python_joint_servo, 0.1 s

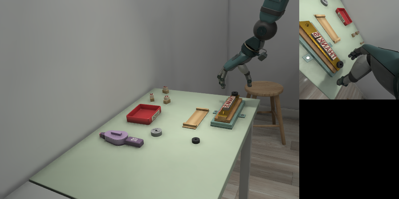R joints 61 23 139 -15 -20, 263 -355 88, -20 -6 -98, 71 -70 -10, 83, tips 15 -3 124, 21 95 126, 4 96 125. Torso joints 652. Base. Camera 917 450 473, -31 -87 -39, -92 37 -10
arm.servo_j([1.057, 0.408, 2.418, -0.254, -0.346])
arm.gripper.move(0.083)
arm.move_thumb(0.015, -0.003, 0.124)
arm.move_index(0.021, 0.095, 0.126)
arm.move_middle(0.004, 0.096, 0.125)
torso.move(0.652)
base.move(0.000, 0.000, 0.000)

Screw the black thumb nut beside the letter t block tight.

arm.servo_j([1.041, 0.392, 2.361, -0.086, -0.787])
arm.move_index(0.021, 0.096, 0.126)
base.move(0.000, 0.000, -0.001)
